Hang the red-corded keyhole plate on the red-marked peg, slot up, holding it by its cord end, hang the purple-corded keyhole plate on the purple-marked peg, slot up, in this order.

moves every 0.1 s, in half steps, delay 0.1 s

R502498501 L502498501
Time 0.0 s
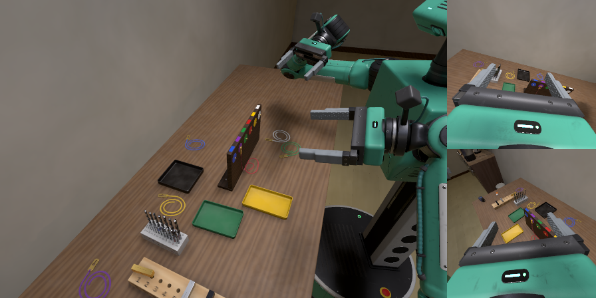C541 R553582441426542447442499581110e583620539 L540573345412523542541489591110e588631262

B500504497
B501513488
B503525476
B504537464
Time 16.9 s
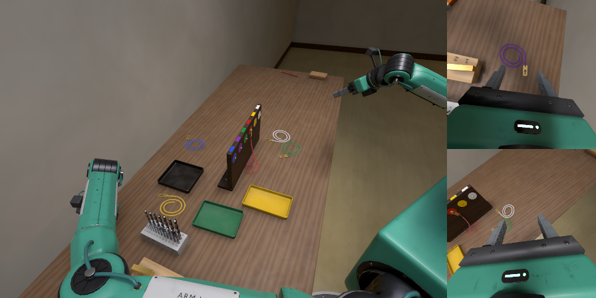C541 R613616464461567563585499553070e716617405 L397661335477578442407500537070e446606284

L476552502
L489530502
hold
hold
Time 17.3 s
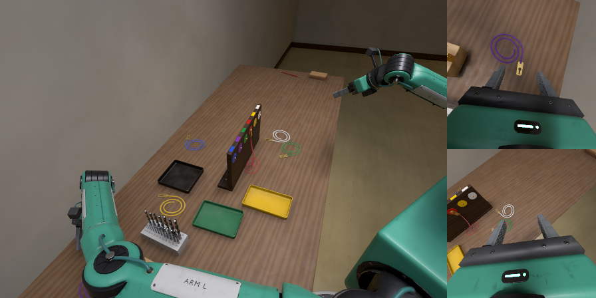C541 R613616464461567563585499553070e716617405 L390674336485579441403501526070e448612291

hold
R501498498
hold
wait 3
L499510484500500500460
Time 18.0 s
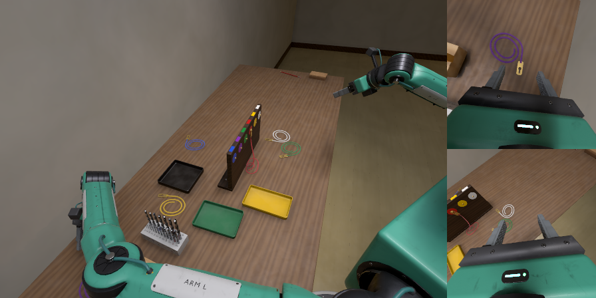C541 R613615464461567563585499553070e716617405 L390675336484580442404500526070e448612291

L496522472500500500460
L494530464502500501460
L495528466502500501475
L496522475
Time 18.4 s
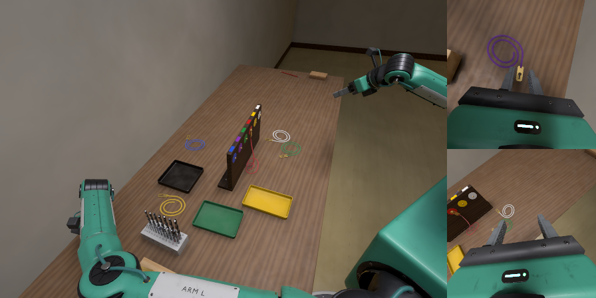C541 R613615464461567563585500553070e716617405 L389680331484580442404500526030e447613287

L499516484
L499512492
L500512493
L500512493
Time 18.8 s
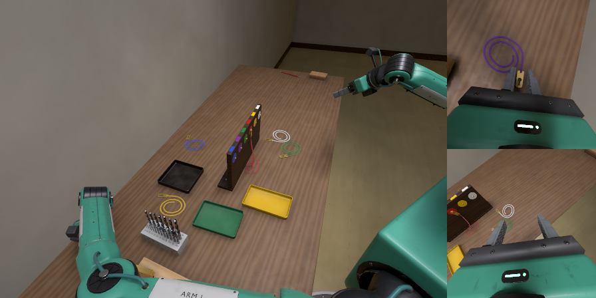C541 R613615464461567563585500553070e716617405 L388683328484580442404500526024e447615285

L500512493
L501508496
hold
hold
hold
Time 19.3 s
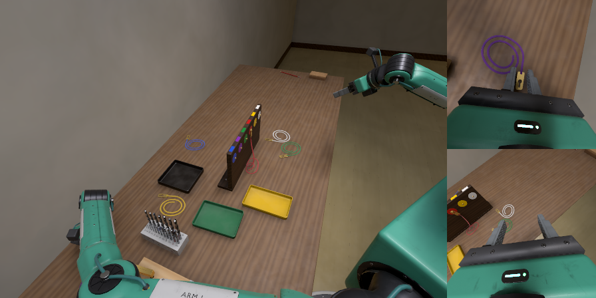C541 R613615464461567563585500553070e716617405 L388685327484580442403500526024e447616285

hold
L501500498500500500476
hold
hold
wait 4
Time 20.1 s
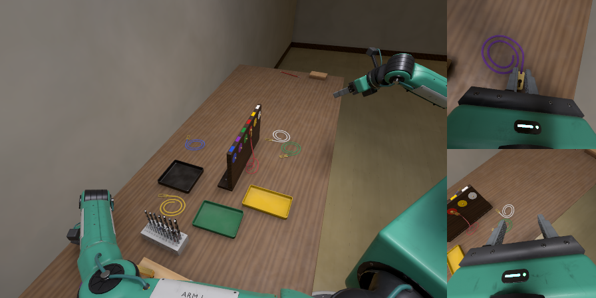C541 R613615464461567563585500553070e716617405 L388685327484580442404500526015e447616285

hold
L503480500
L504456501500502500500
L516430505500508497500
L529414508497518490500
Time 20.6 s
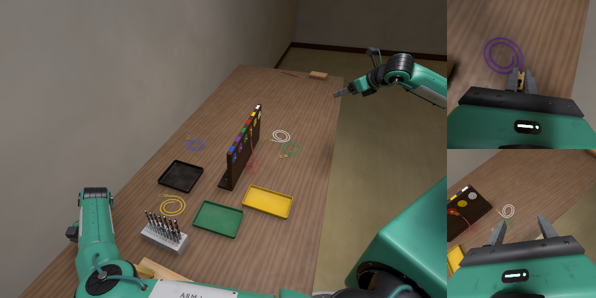C541 R613616464461567563585499553070e716617405 L388682327484580442404500527015e446614283

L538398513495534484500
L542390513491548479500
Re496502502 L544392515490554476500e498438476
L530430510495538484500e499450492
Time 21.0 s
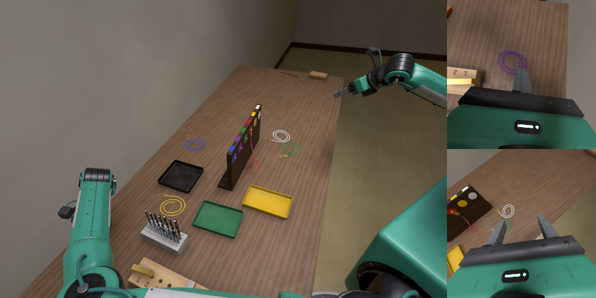C541 R613615464461567563585499553070e716617405 L395662330478580444413510548000e445605276

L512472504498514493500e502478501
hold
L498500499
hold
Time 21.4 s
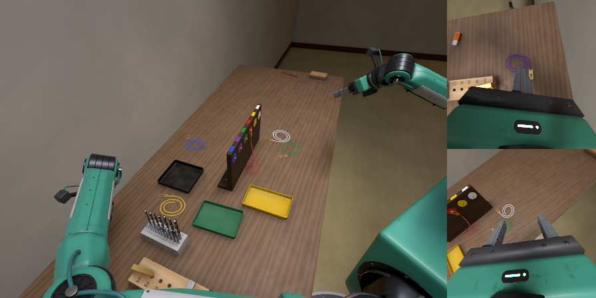C541 R613616464461567563585500553070e716618405 L399653331474580445423518562000e445599274

hold
L501502498502498501540
L495526504504494505540
L487552508509488509540
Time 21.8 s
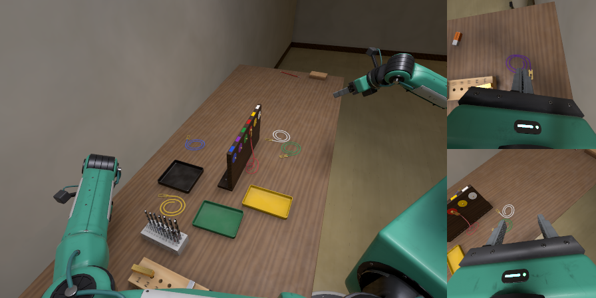C541 R613615464461567563585500553070e716618405 L399653331475580445423517561012e445599274

L482574511512482514536
L481580513515478516500
L485572511512480514500
L489554509510486510500
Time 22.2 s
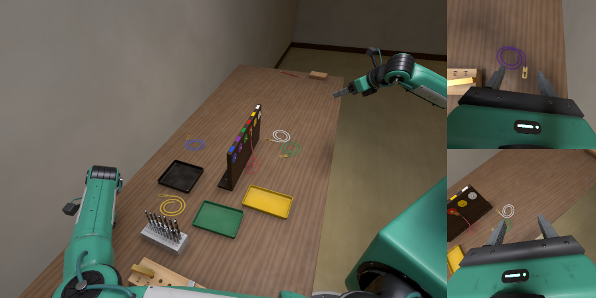C541 R613615464461567563585499553070e716618405 L395667334474582449415506552070e445605278

L494528505
L499508502503498502500
L501498498
hold
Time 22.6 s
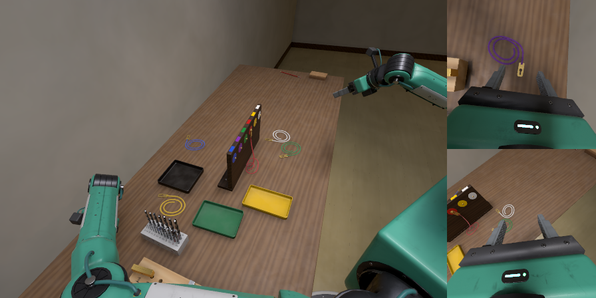C541 R613615464461567563585499553070e716618405 L393675335474583450411500546070e445608280

hold
hold
L493514485500500500460
L486530475500502500460
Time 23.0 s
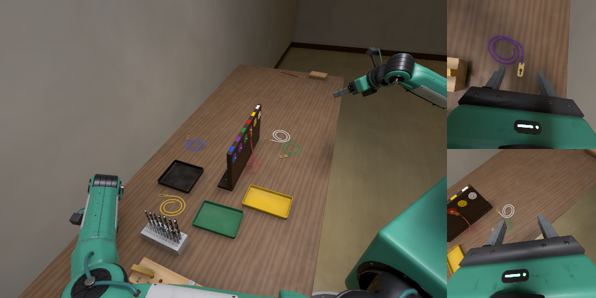C541 R613615464461567563585499553070e716618405 L393675335474583451411500546070e445608280

L484536471498502499462
L486528478
L493520485
L497518490
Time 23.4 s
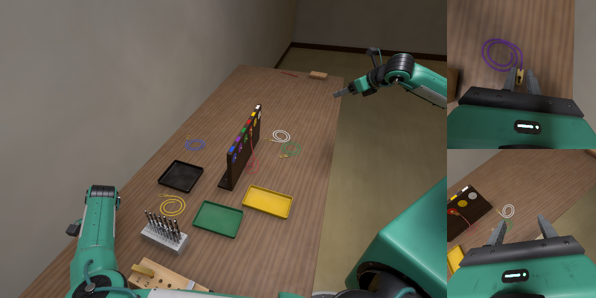C541 R613615464461567563585499553070e716618405 L390682330474583450412501547024e445611278

L499516492
L499514494
L501508496
hold
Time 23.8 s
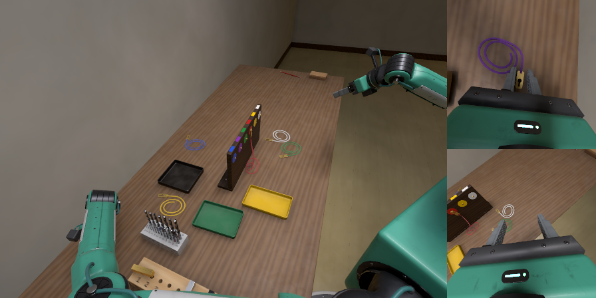C541 R613615464461567563585499553070e716618405 L389685329474583450412500547024e445613277

hold
L500502497
L500504497
hold
L501504496500500500476
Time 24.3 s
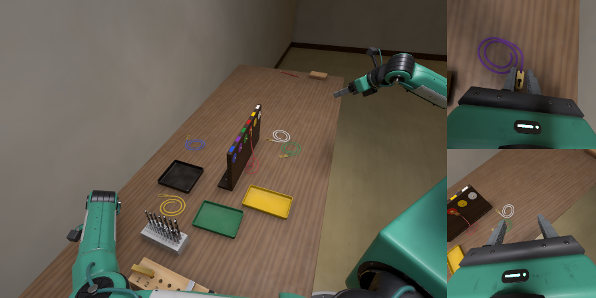C541 R613615464461567563585500553070e716618405 L389685329474583450412500547024e445613278

hold
L501504496
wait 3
L502482497
L505458496
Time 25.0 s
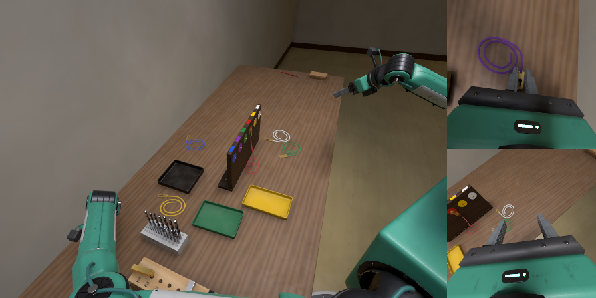C541 R613616464461567563585500553070e716618405 L389685329473583450412500547015e445613278

L516430502498508496500
L529414508496520492500e496456485
L539396514491536489500e496452482
L544386515487548483500e498454479
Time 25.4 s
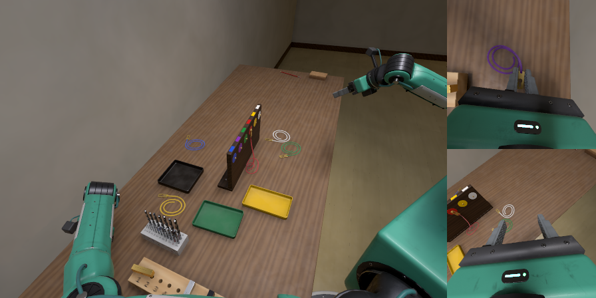C541 R613615464461567563585499553070e716618405 L392674330472583451415503553015e445607274

L547388517485554479500e500456483
L547396517484556478500
L555406520484558478500
L564416524486558478500
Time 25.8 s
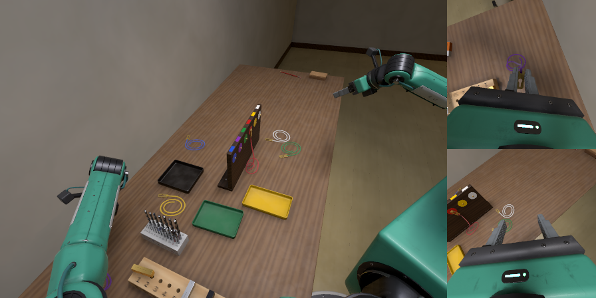C541 R613616464461567563585499553070e716618405 L402651333465582455443519580015e444597268

L573430526486556478500e506452499
L577442526485556479500e510432507
L580450529485556479500e513428509
L580458529485556479500e512446511
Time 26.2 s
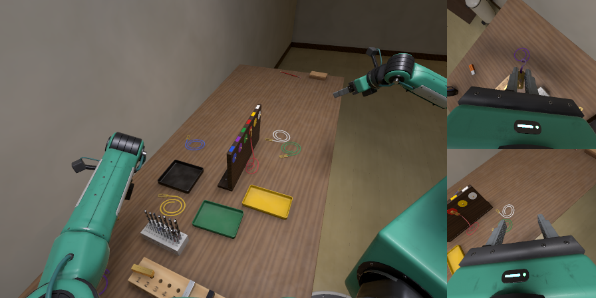C541 R613615464461567563585499553070e716618405 L416636339460584463484534593015e446587267

L582464530485558479500e509464514
L582470527484558481500e511460518
L583474528484558481500e512462521
L585476530485556484500e510472527
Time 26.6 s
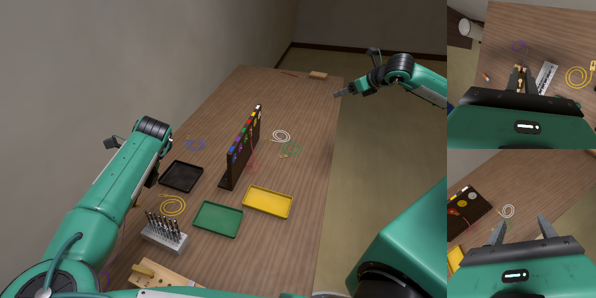C541 R613615464461567563585499553070e715618405 L433628345457586471528543586015e448577269

L583482528483556485500e509478531
L582484530482558487500e511474535
L580486529480558490500e521458540
L582486527479558492500e524456542
